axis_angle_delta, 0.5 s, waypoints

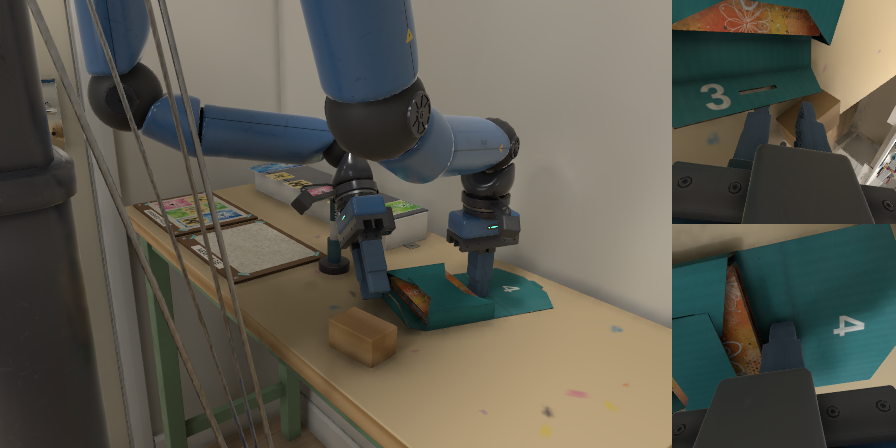R 485 -80 13, 2 0 -100, 95 -30 2, 0. L 308 -41 47, -20 -59 -78, -24 -75 62, 26. Base. Camera -168 -605 410, 55 76 -34, 81 -59 0

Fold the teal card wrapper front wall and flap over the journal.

right position: -0.3 0.0 -0.9; rotation: 0.39 0.72 -0.58 0.9; gripper: 0.0
left position: 1.0 -0.9 -1.7; rotation: -0.66 -0.45 -0.60 2.9; gripper: 2.6
base: 0.0 0.0 0.0
